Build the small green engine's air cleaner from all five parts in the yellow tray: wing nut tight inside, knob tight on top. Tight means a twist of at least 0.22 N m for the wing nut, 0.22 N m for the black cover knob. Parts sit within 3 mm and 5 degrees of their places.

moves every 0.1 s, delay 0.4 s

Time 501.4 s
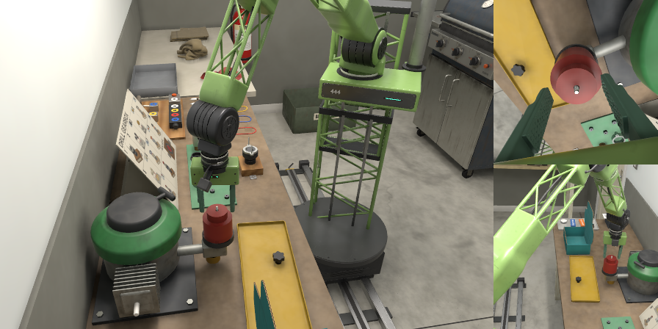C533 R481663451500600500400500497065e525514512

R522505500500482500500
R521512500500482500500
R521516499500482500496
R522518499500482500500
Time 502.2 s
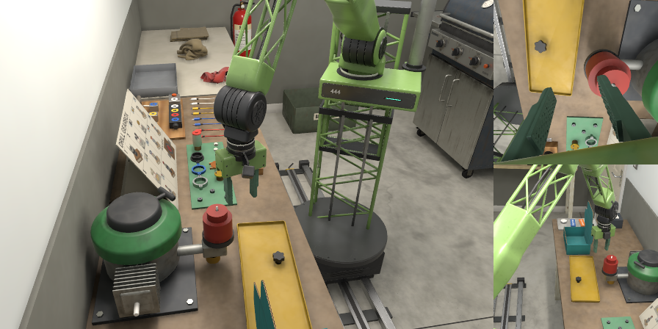C533 R498658450500600500413500451056e536504513

R521529500500482500497
R521531499500482500500
R521535500500482500500
R520541500500483500500
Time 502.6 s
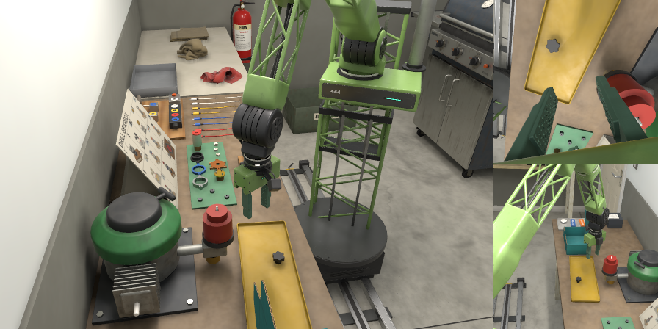C533 R507668450500600500429500430052e539508508

R518545499500485500497
R515546500500488500500
R509540500500492500500
R504528500
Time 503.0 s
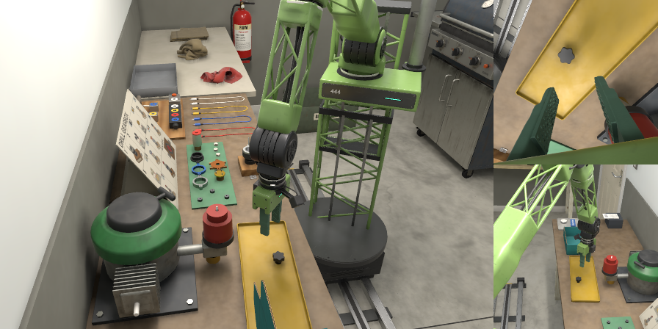C533 R516683450500600500451500413049e541516500

R502516500
hold
R500501500
hold
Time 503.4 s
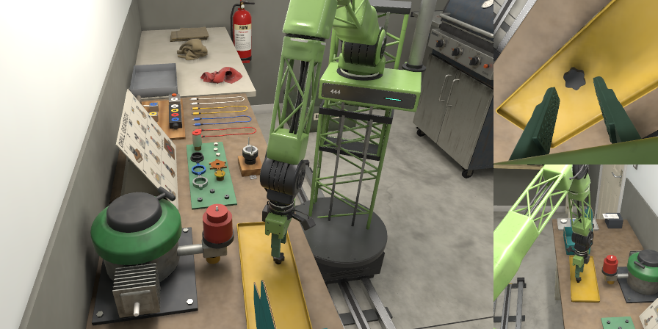C533 R521701450500600500465500406046e541530491

R500500500
R500504500500502500500
R499509501500506500500
R499513501500507500500
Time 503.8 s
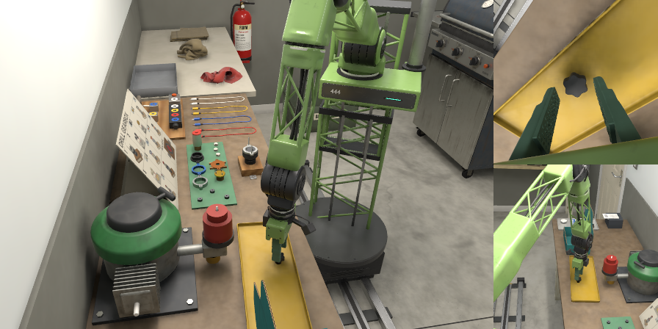C533 R522703450500600500465500406046e541533489

R500514500
R500511500500501500500
R500506500
hold
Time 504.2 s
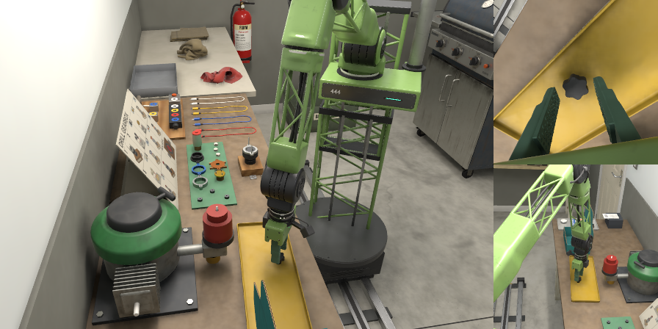C533 R521706450500600500460500409046e540534489

hold
hold
R500500500500500500476
hold
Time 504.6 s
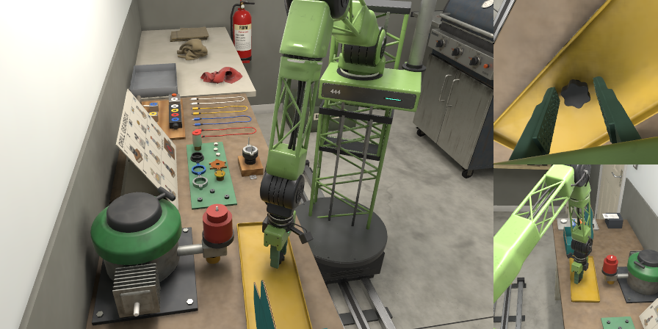C533 R521710450500600500458500409046e539538487

hold
hold
hold
hold
R500496500
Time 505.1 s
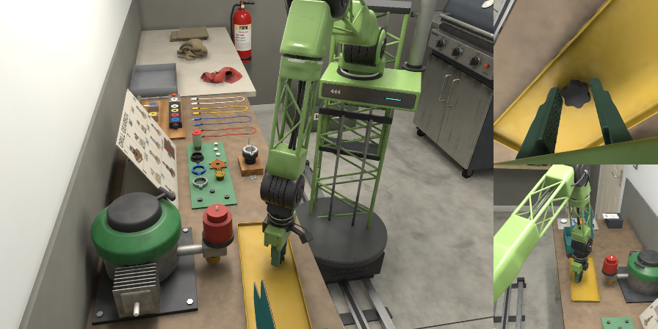C533 R522710450500600500458500409031e540538487

R500488500
R500476500
R500464500
R499455500
R497451500500499500500
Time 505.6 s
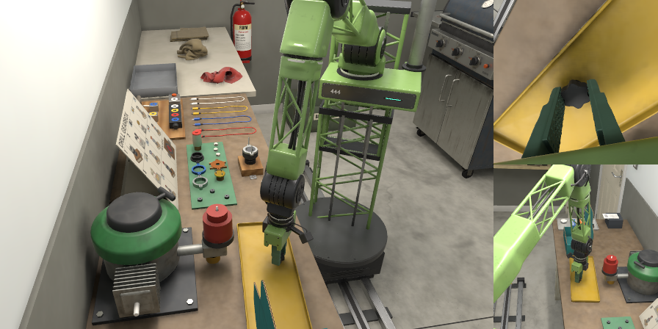C533 R522709450500600500458500409030e540538487

R493450500500497499500
R488450500501495499500
R481452501501493500500
R475456501500491500500
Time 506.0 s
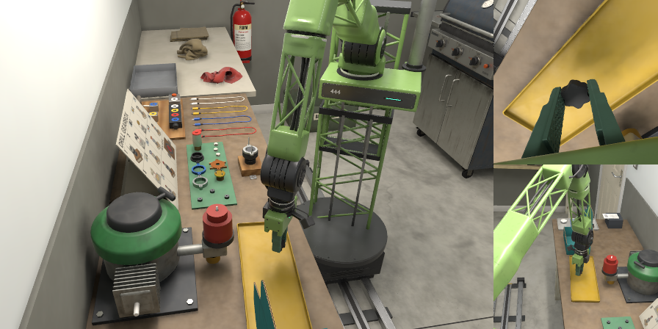C533 R521695450500600500458500409030e542526493

R467463501500488500500
R460471500500485500500
R456480500500483500500
R455486500500482500500
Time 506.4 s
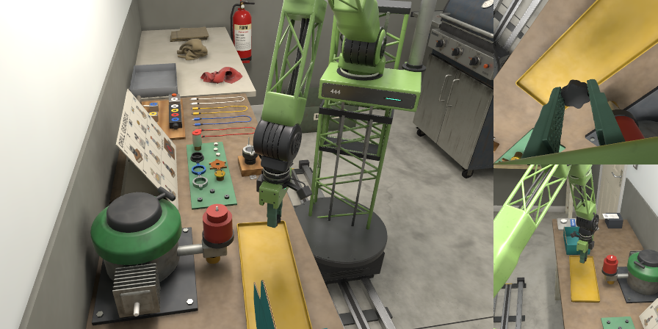C533 R516673450500600500465500407030e544511503

R457492500500483500500
R460497501500484501500
R469503501500488501500
R481508500500493500500
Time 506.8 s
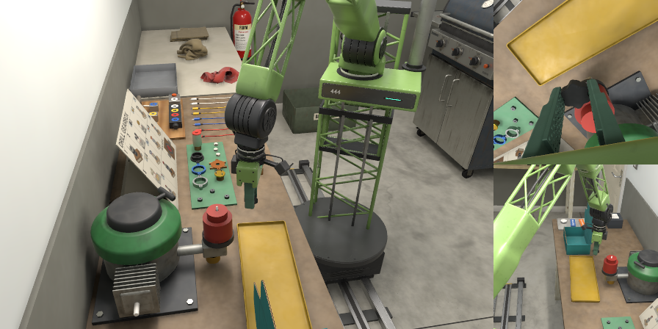C533 R500660450500600500485500401030e537506511

R491509499500496500500
hold
hold
R500500500
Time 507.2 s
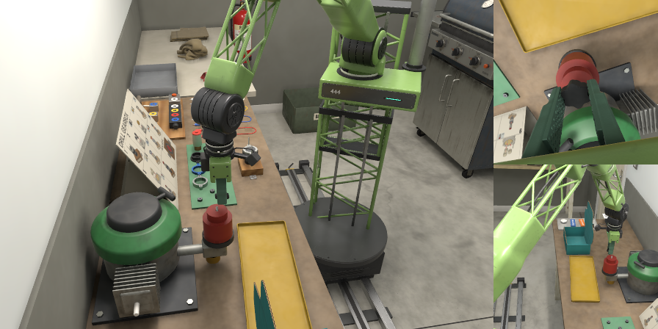C533 R483658451500600500508500400030e528509514

R500501500
hold
hold
R500501500
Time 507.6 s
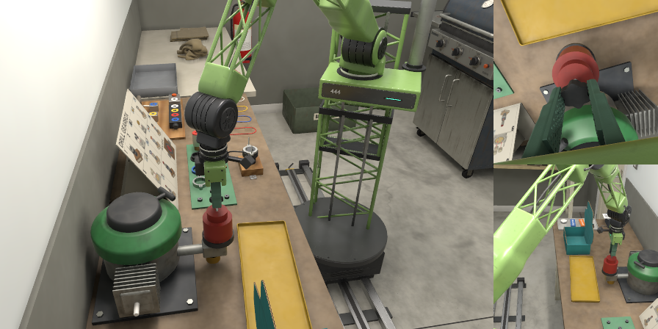C533 R481660451500600500512500401030e526511513

R501502500
R501503500
R500504500
R500504500
R500505500
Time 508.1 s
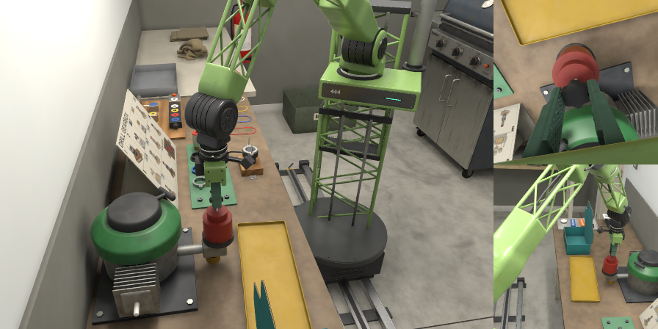C533 R481661451500600500512500401030e526512513

R500504500
R500504500
R500500500
hold
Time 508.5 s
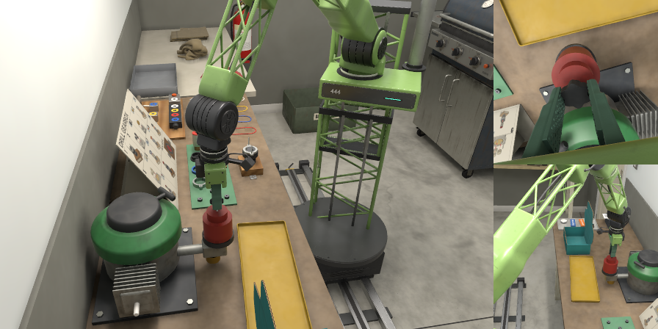C533 R481662451500600500512500401030e526512513

hold
hold
hold
hold
R500500500500517500500
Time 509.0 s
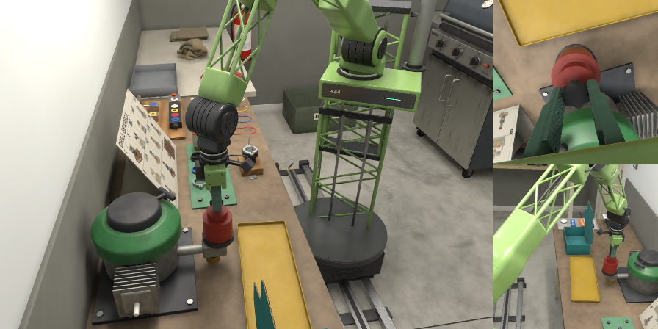C533 R481663451500600500512500401030e525513513

R500500500500534500500
R500500500500540500500
R500500500500540500500
R500500500500540500514
R500500500500530500500
R500500500500514500500
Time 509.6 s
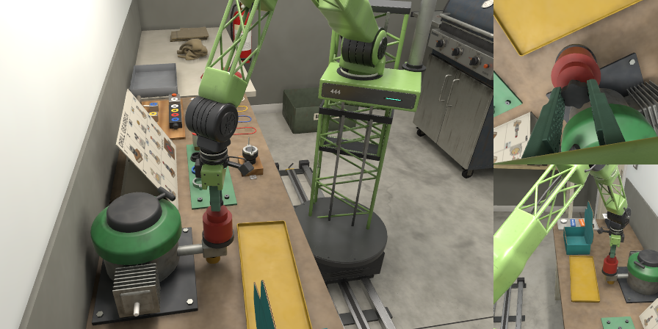C533 R481663451500600500487500401030e525513513

hold
hold
R500494500
R500485500
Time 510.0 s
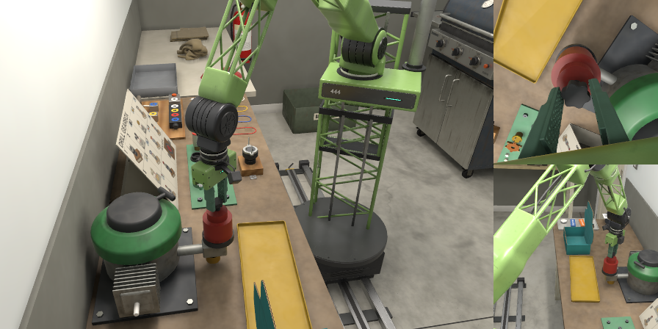C533 R481663451500600500437500422040e525513513

R502485502
R503493504
R500502511
R493505521
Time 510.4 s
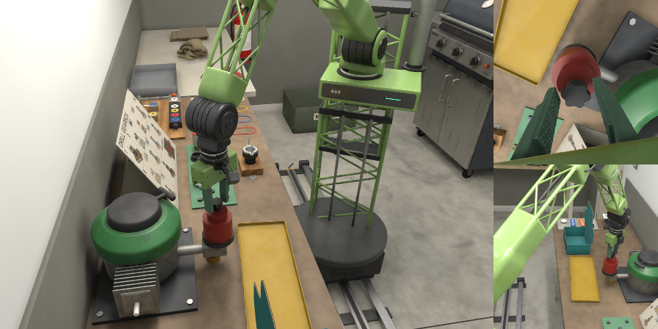C533 R481663451500600500435500424044e526512513

R497504525
R509503521
R521503509
R527503497
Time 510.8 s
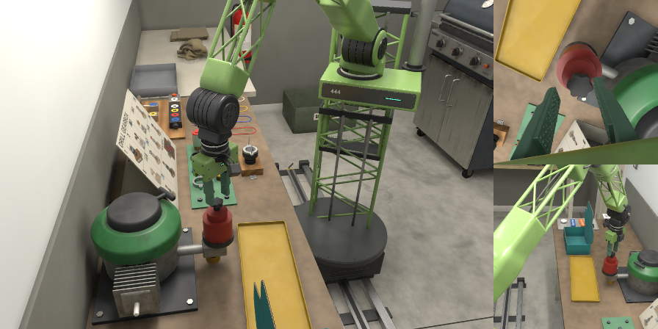C533 R482659453500600500435500424044e526509515

R524503484
R515503475
R499503476
R484503483
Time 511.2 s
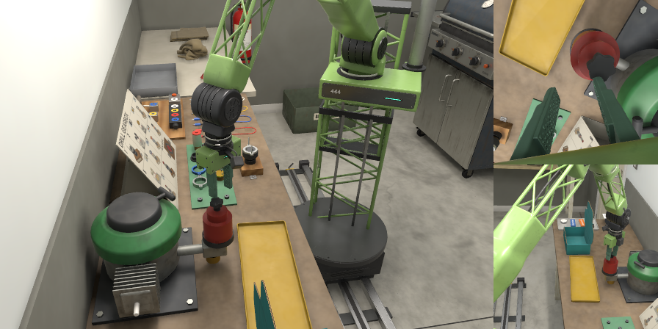C533 R484659461500600499435499424044e527505519

R474503496
R472503511
R481503523
R493503526
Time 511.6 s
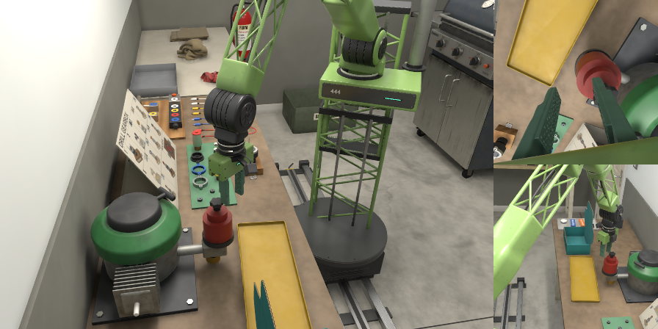C533 R490659453500600500435500424043e531507514

R507503521
R520503511
R526503498
R525503484
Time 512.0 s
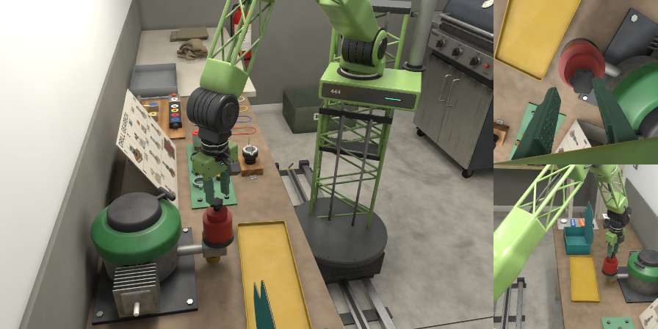C533 R481659455500600500435500424043e526508516

R513503476
R499503475
R484503483
R474503496
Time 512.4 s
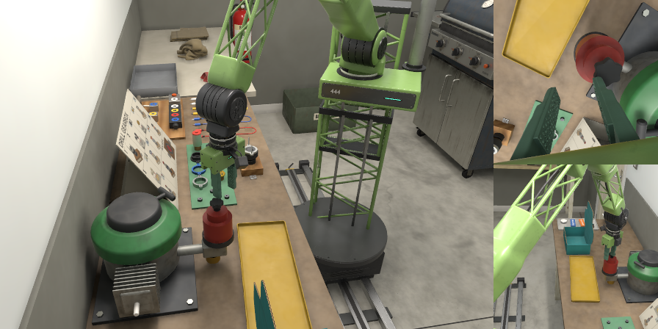C533 R487659460500600499435499424044e529505518

R473503512
R479503524
R493503525
R508503522
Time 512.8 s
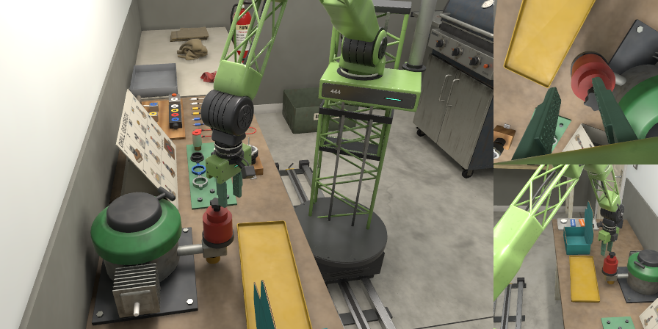C533 R488659451500600500435500424043e530508513

R520503511
R526503498
R523503485
R515503475
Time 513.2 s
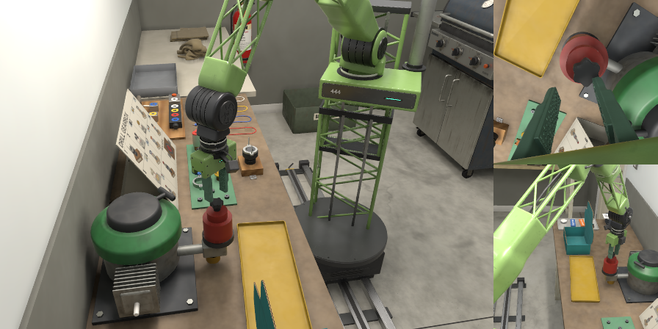C533 R481659458500600499436500424044e525508518

R499503475
R484503483
R475503497
R472503513
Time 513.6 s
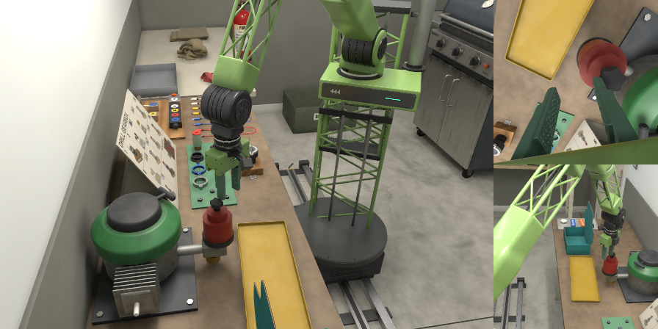C533 R489660458500600499435499424043e530505516

R480503523
R492503527
R507503521
R519503512
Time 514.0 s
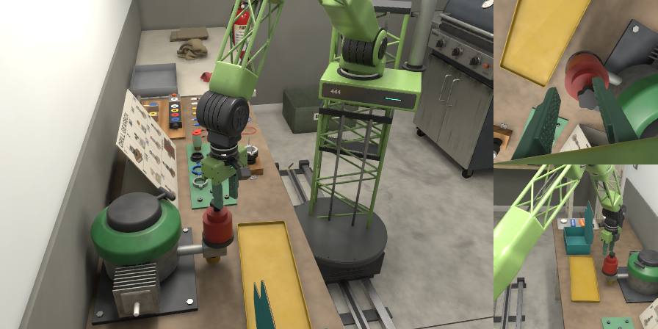C533 R486660450500600500436500424044e529509513

R525503498
R525503484
R513503475
R499503474
